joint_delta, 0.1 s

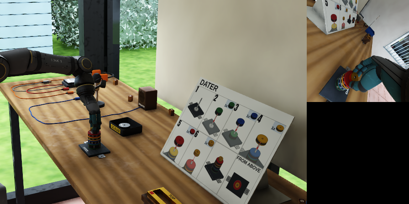R joints 25 23 20 83 -43 88 112, 467 -177 885, 0 0 -100, -36 -93 0, 22, tips 11 20 104, 20 55 106, 5 55 105. Torso joints 370. Base. Camera -360 -1284 1459, 67 67 -33, 71 -70 4

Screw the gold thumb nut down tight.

R500500500500500500500505t500498500i500503500m500503500 B500500500
